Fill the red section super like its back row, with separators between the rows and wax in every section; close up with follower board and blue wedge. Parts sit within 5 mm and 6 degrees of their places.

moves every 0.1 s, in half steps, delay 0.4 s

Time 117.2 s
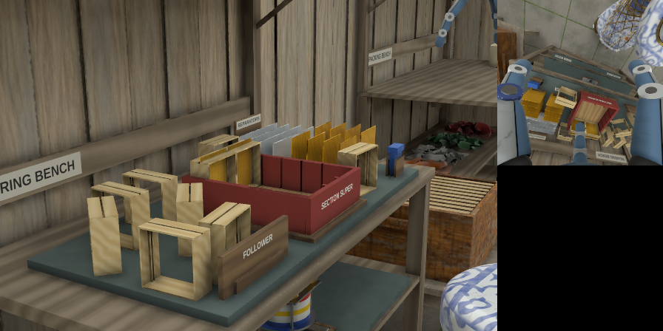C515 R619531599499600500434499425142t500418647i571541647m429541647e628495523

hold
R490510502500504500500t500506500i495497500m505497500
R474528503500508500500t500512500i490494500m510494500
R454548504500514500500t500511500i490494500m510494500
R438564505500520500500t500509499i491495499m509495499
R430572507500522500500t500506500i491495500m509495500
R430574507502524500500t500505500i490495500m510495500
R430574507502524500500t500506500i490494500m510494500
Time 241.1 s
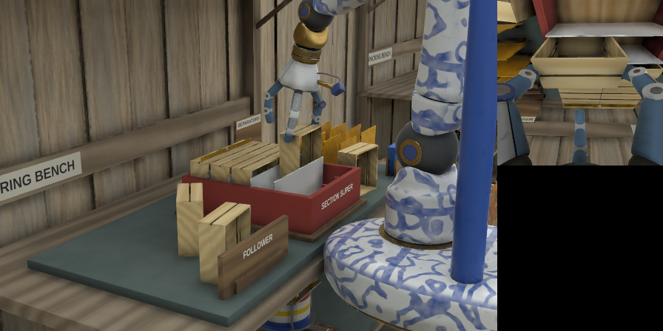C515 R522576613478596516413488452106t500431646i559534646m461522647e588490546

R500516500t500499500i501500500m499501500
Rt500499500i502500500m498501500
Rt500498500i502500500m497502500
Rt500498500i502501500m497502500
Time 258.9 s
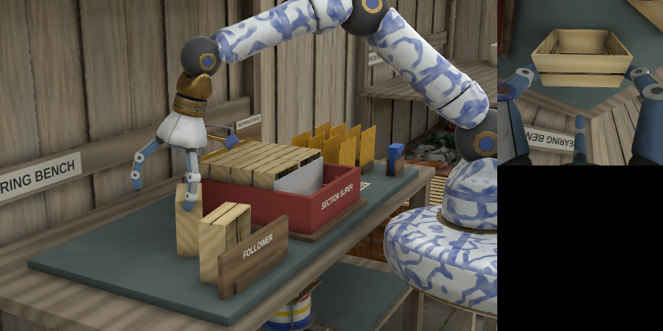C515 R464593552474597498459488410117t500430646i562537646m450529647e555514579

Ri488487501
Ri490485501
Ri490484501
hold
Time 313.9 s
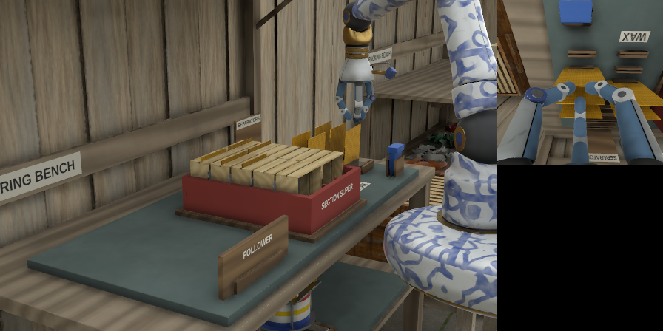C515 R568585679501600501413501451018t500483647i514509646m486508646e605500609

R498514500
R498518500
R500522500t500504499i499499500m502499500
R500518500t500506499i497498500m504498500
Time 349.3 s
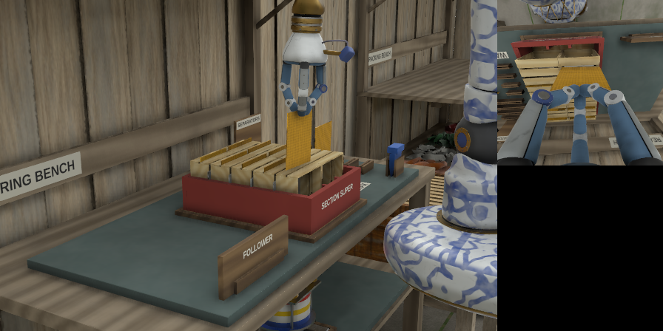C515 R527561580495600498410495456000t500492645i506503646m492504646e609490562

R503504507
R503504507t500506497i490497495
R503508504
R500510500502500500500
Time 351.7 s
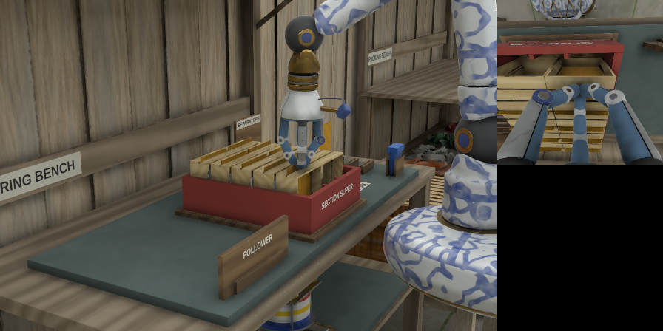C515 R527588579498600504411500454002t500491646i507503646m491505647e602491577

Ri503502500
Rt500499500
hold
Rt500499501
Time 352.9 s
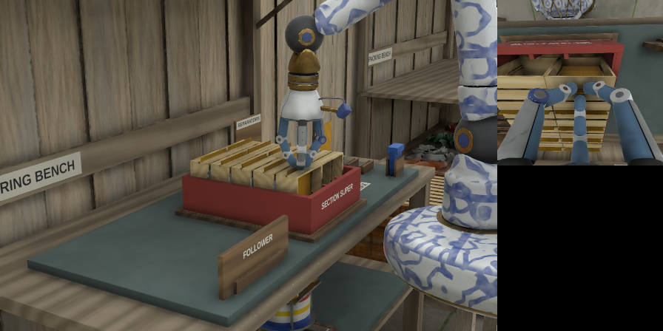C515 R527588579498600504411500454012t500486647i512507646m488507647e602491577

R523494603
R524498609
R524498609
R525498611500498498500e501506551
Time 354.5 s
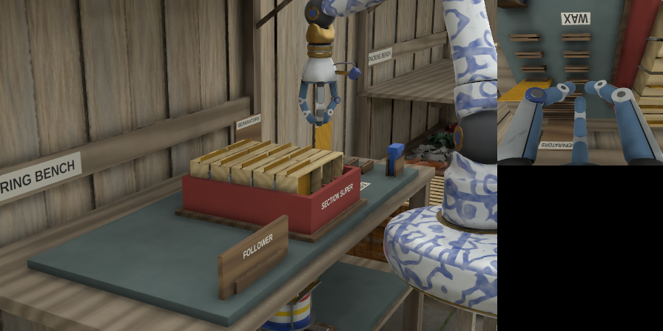C515 R543581656500600501412500453018t500483647i515508647m485509647e605498605

R517516582
R513524559
R506518531
R500508510
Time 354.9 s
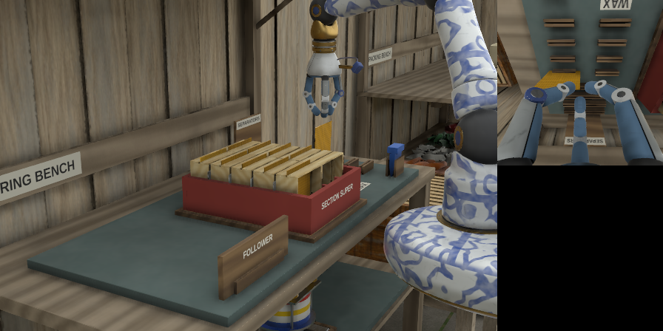C515 R548581679501600500412501452018t500483647i515508647m485509647e605506620

hold
hold
hold
hold
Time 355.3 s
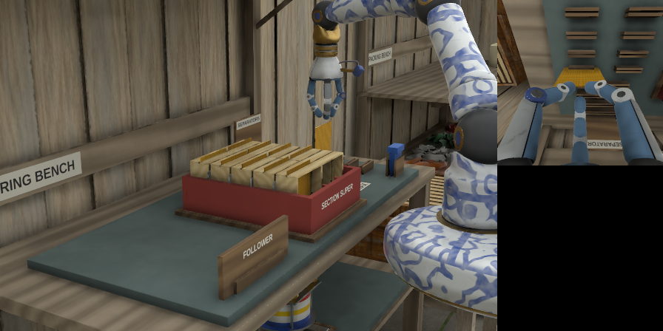C515 R550585690501600501412501452018t500483647i515508647m485509647e604514628

R500504500
R500510500498500500500
R498514500
R498516502
R500520500
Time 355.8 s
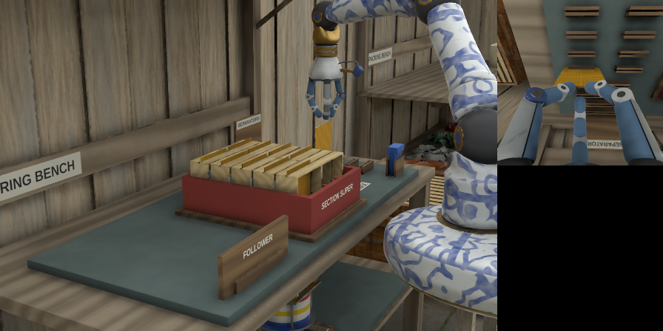C515 R550585690501600501412501452018t500483647i515508647m485509647e603514628

R500520500t500503500i497498500m503498500
R500516500t500506500i495497500m505497500
R500512500m505497500
Rt500506500i495497500m506497500
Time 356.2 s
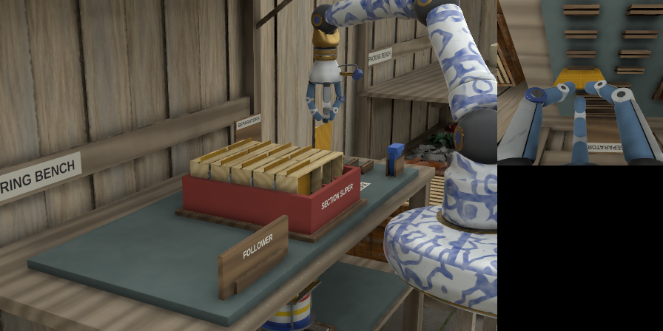C515 R550588690501600501412501452018t500483647i515508647m485509647e603515629

Rt500506500i495497500m506497500
Rt500506499i495497499m506497499
Rt500502498i497499498m504497497
Rt500505497i494497496m508495495
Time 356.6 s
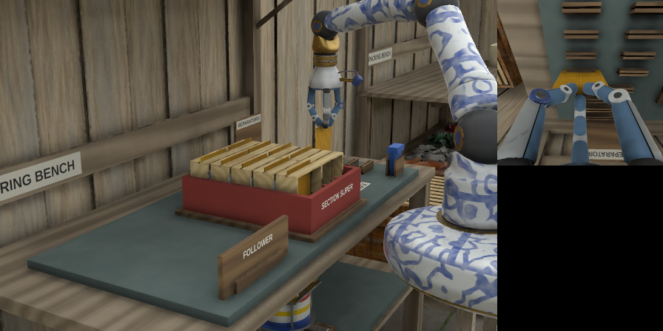C515 R550592690501600500412501452009t500488647i511506647m489506647e603515630

Rt500508495i490495493m512492492
Rt500509495i489495493m513492491
Ri490495494m513492492
hold
Rm512492493
Ri490496495
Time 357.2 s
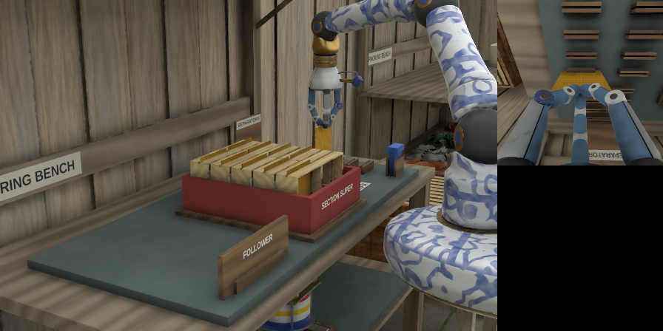C515 R550592690501600501412501452000t500492646i507503646m492505647e603515630

hold
R500496500
R500476498
R501456494
R502450469
R504452444500502502500
R506454422
R507456407m512491492
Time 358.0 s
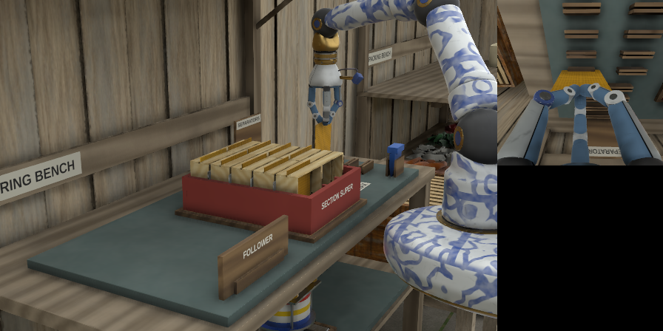C515 R550588690500600501412501452000t500493646i507503646m492505647e603515629

R508456401500502500500
R508456399500502502500
R508456399500502502500
R508456401500502500500
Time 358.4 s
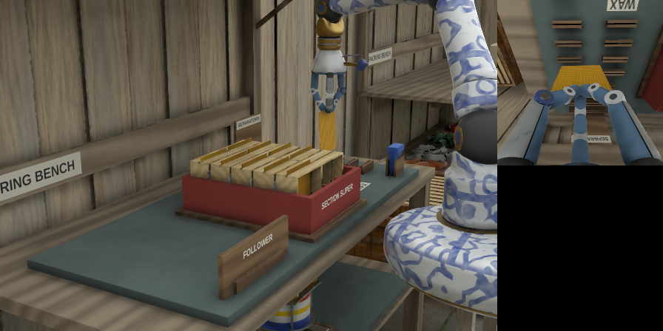C515 R551579677499600502412500452000t500493646i507503646m492505647e606506620

R508456401500502500500
R506456399
R501460398500502500500
R494464399498502502500i490497494
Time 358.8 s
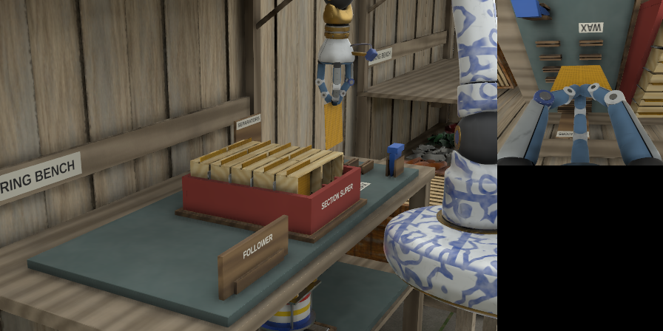C515 R552570656498600503411500454000t500493646i506503646m492505647e609495599

R477476400496500503500e485504407
R463486401493498503500e487506431
R453494403491498504500e492506447
R452494407493498503500e497506460
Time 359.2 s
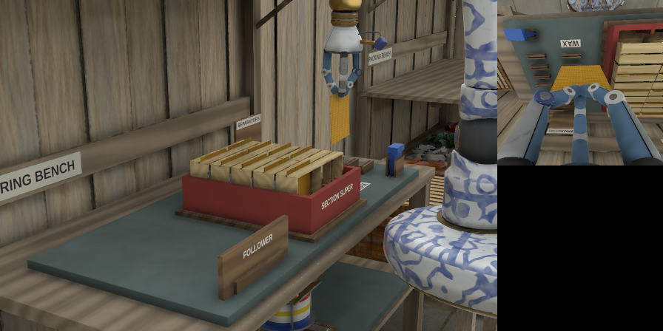C515 R553561635498600505411500455000t500493646i506503646m492505647e608490575

R461498422i490498495m512490491e500506467
R471502442496500501500e500504478
R484504466
R491502483
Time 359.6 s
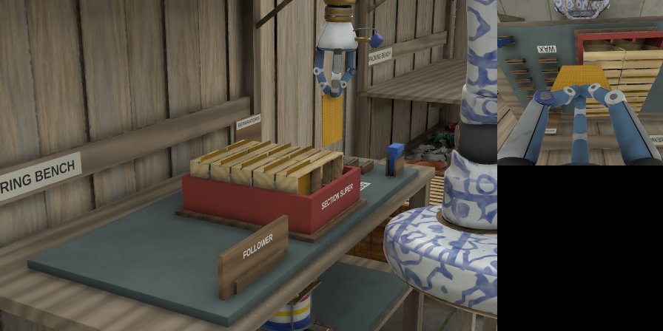C515 R546558615495600501411496455000t500493646i506503646m492505647e606491558

R497500494
hold
hold
R500500500
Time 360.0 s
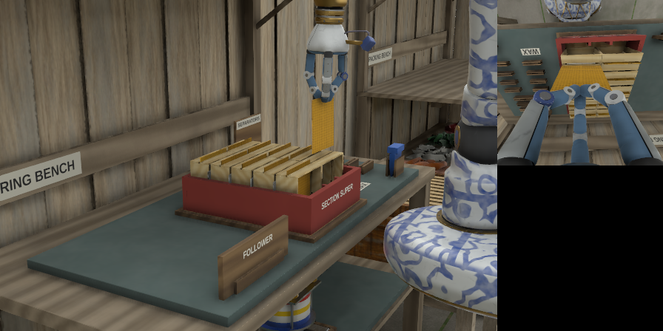C515 R540559604495600500411496455000t500493646i506503646m492504647e605492552

R502504498500498502500
R505508495501498504500
R507508495501498506500
R505508495503500506500
R502506500t499507496i491498496m513490491
R500508500
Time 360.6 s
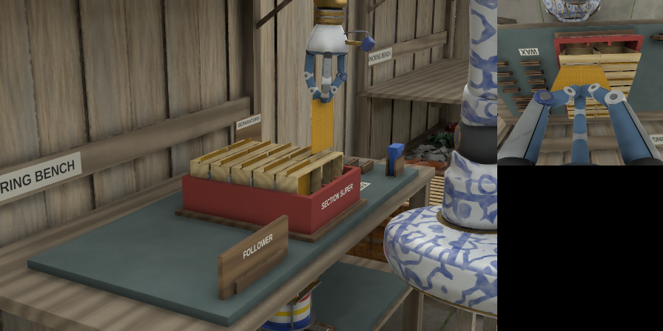C515 R540559604495600499411495454000t500493646i506503646m492504647e606492551

R500508502
R502508502
R503506506
R504504509
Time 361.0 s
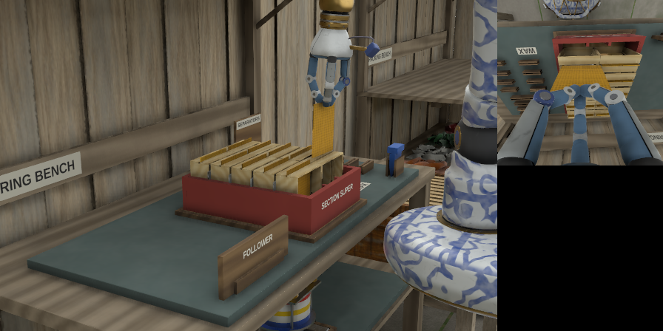C515 R541561603491600501412493454000t500493646i506503646m492504647e606493547

R503506507
R502508502
R500508498502498500500
R497510494
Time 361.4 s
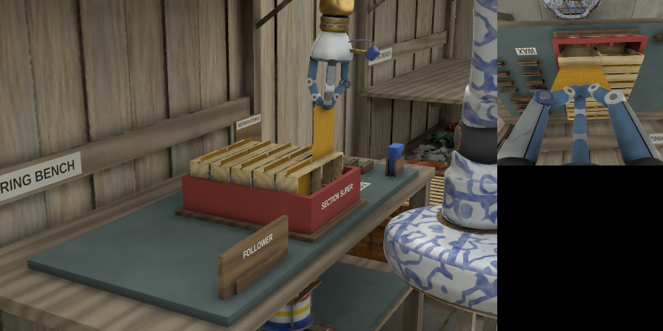C515 R541563603491600501412493454000t500493646i506503646m492504647e606493548

R497508494502500498500
hold
hold
hold
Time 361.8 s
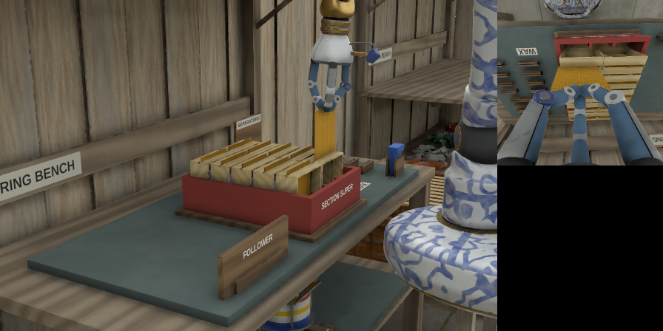C515 R542564604491600501412493453000t500493646i506503646m492504647e606493548

R500492502
R501482504498500502500
R500478502
R500480500
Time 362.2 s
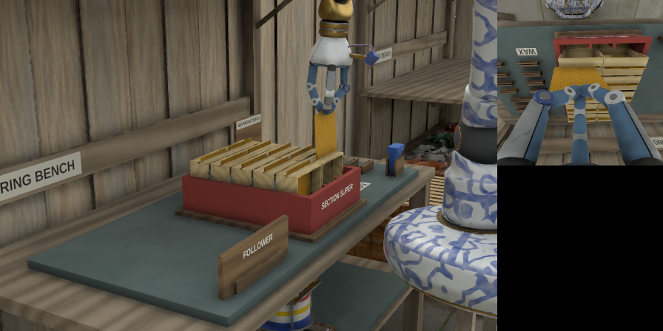C515 R541565603493600502412494453000t500493646i507503646m492504647e606493548

R496484499
R493486497
R496492499
R498496500498500500500
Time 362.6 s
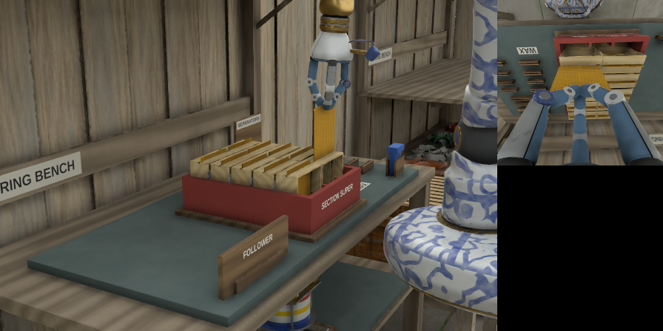C515 R542562604492600501412493453000t500493646i506503646m492504647e607493548

Rt499507497i491499496m514491490
hold
hold
R504504497498500500500
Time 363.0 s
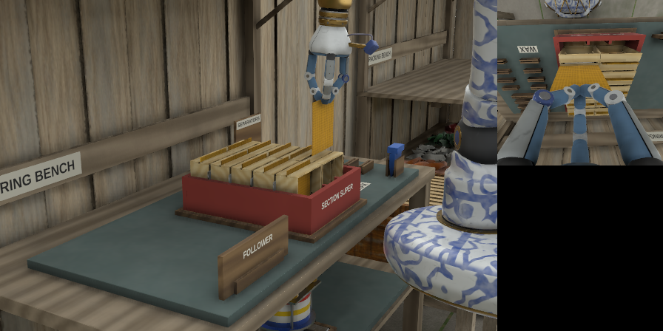C515 R541559603492600501412493453000t500493646i506503646m492504647e607492548

R506508497496498503500
R506508497494498503500
R504508497494498503500
R502508500
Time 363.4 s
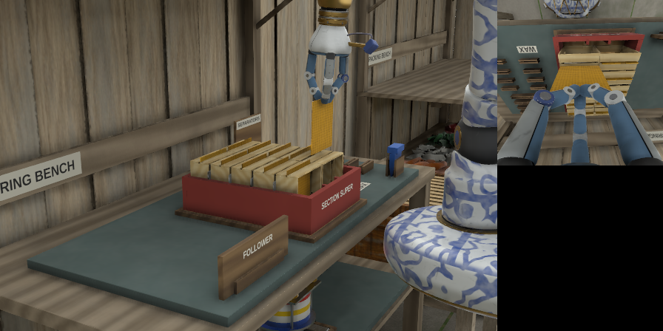C515 R540559603491600500412493453000t500493646i506503646m492504647e607492549

R498506500
R496504501
R498504502e494502499
R502504502
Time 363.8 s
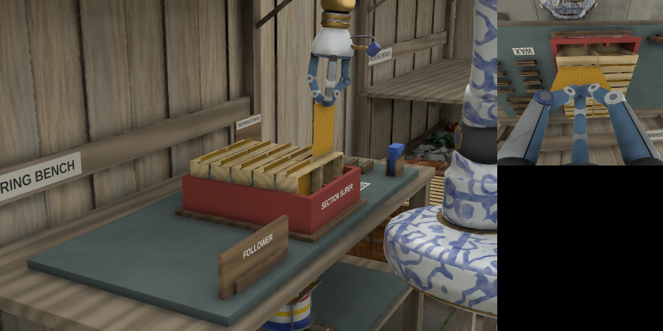C515 R541561603490599497412489453000t500493646i506503646m492504647e607492549

R504504501
R505504505
R506502509
R504502509
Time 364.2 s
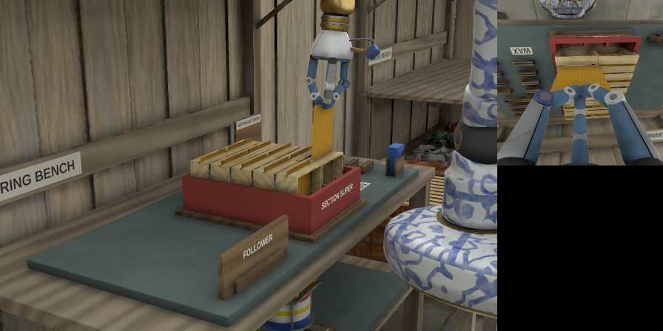C515 R541562603489599497413489453000t500493646i506503646m492504647e607492550

R501504506
R500506502
R500506500
R499506496
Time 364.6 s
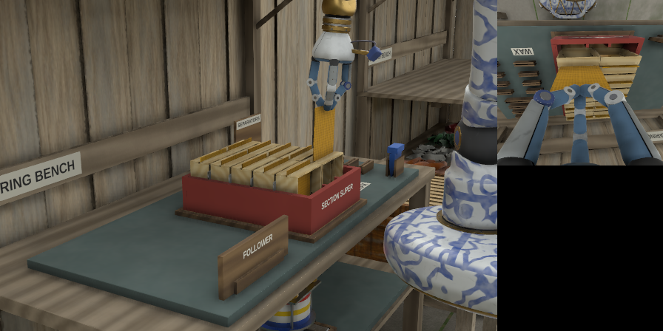C515 R542563604489599497413489453000t500493646i506503646m492504647e607492549

R497506494502500498500
R495506495504500497500
R497504496
Rt499507497i492500497
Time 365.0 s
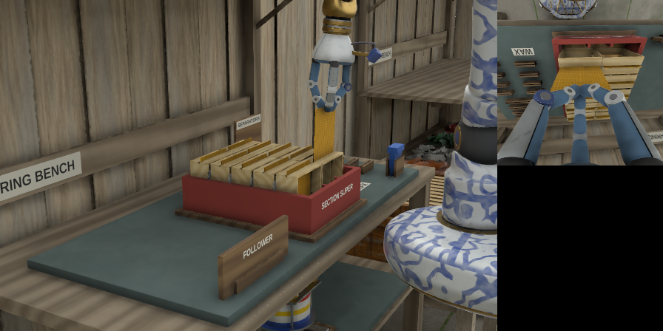C515 R542564604489599497413489453000t500493646i506503646m492504647e607492550

hold
hold
R497514496504500497500
R495532493507500497500
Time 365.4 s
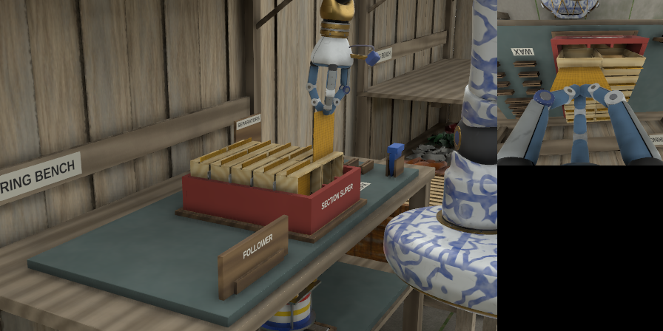C515 R541565604491600498413491452000t500493646i506503646m492504647e607492550

R495550493506500497500
R498560498e492498514
R500566502e492496522
R500566500e495494527
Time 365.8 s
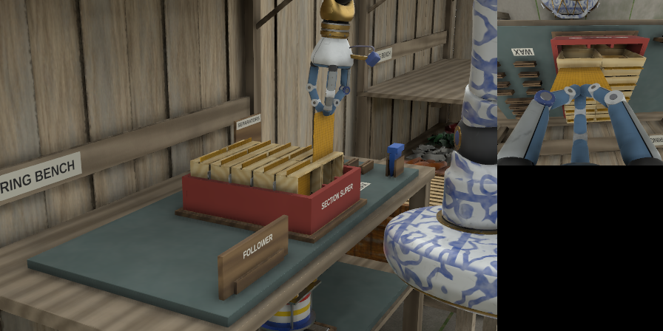C515 R542566603491600499412491452000t500493646i507504646m492505647e607492549

R500550500e497494525
R500534500t499505497i494500497m511492493e497498519
R500516500t500502499i498500499m504497498
Rt500499500i501500500m499500500
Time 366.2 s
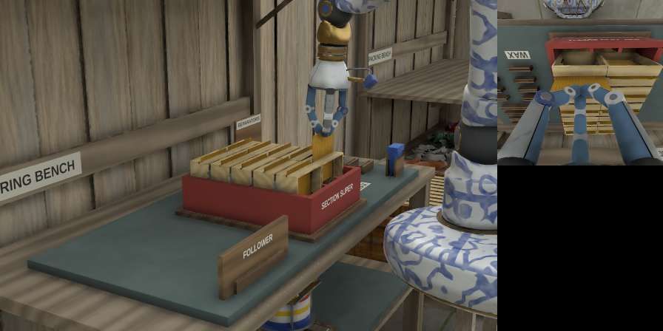C515 R541579603493600501412495452000t500493646i507504646m492505647e605492552

Rt500499500i501501500m499501500
Rt500498500i502501500m499501499
Rt500498500i502502500m499501499
Rt500494500i504503500m496502499
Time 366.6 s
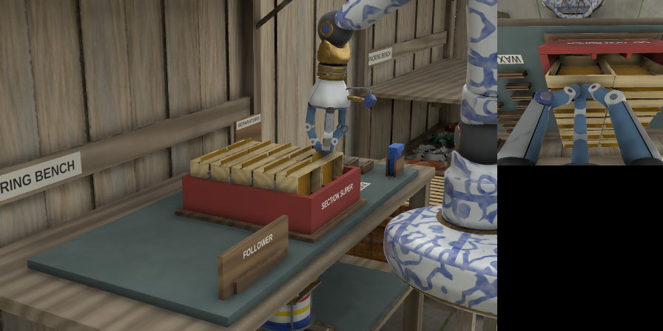C515 R541587602493600502412494452001t500493646i507504646m492505647e605491557

Rt500495500m497502500
Rm498501500
hold
Ri501500500
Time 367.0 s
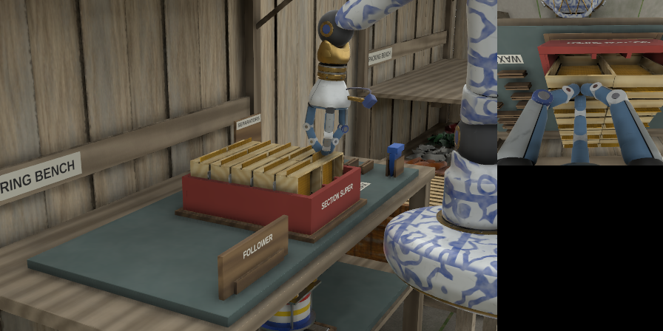C515 R541587602493600502412494452006t500490647i509505646m489507647e605491556

hold
hold
R497486496t500494500i505503500m495502500
R496474491t500489500i509505500m491505500
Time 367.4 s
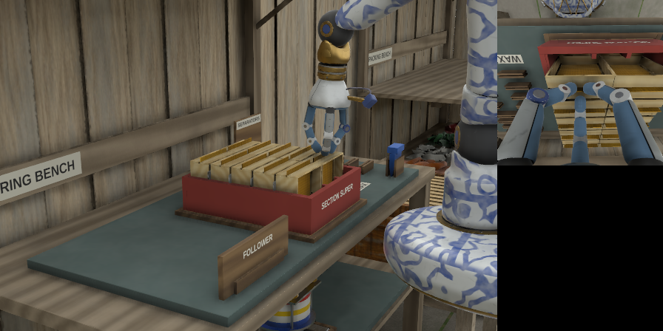C515 R541587602493600502412494452013t500486647i512507646m487508647e605491556

R492474481t500491500
R489484474m495503500
R492494479
R497498493i501501500
hold
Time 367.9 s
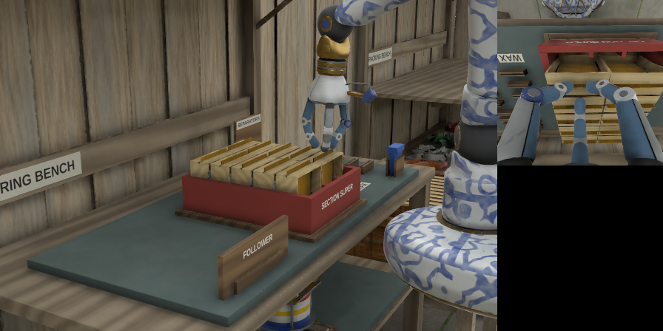C515 R540583601493600502412494452027t500478647i518510646m482511646e605491554

hold
hold
R500498500
R500496500500500502500
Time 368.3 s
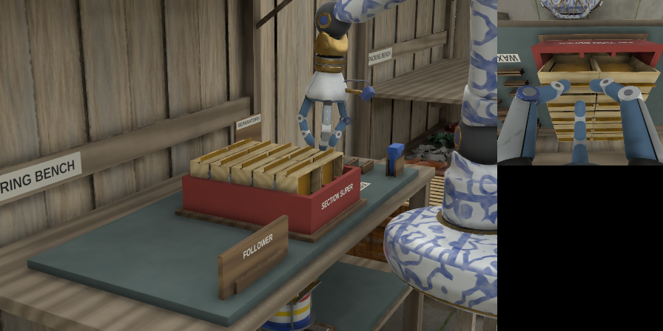C515 R539582598493600502412494452034t500475647i521512646m478512647e606492552

R500492498e511498502
R502490498500500502500e518496511
R502488500501500504500e523494514
R500486500e525494516
R500486498501500504500e526494522
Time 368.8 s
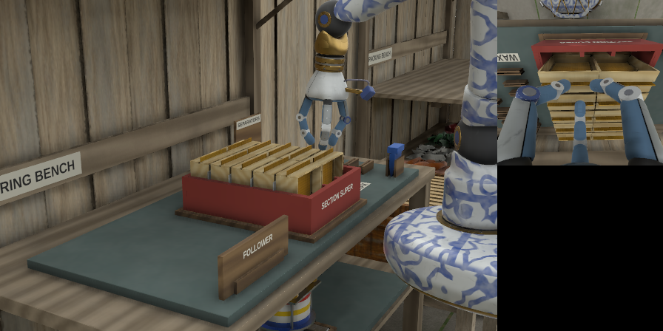C515 R539581598492600502412494452034t500475647i521513646m478512647e606492551

R500490500499500504500e527496525
R502494500e524494530
Re518496531
R500500500e514496532
